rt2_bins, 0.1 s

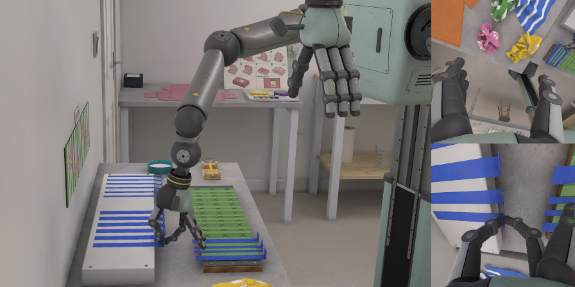R 629 -95 62, 21 -7 -98, -93 30 -22, 0, tips 0 -7 144, 23 100 131, 0 7 146, -23 99 133. L 548 425 527, 0 0 -100, 0 -100 0, 126, tips 0 76 145, 23 -74 147, 0 -74 147, -23 -74 147. Base. Camera 1093 1246 720, -39 -88 -27, -92 40 3

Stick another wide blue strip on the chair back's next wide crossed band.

0 132 126 136 128 128 128 255 128 128 128 128 127 129 128 128 128 128 126 129 128 128 128 128 128 128 0 128 128 128 128 128 128 128 128 128 128 128 128 128 128 128
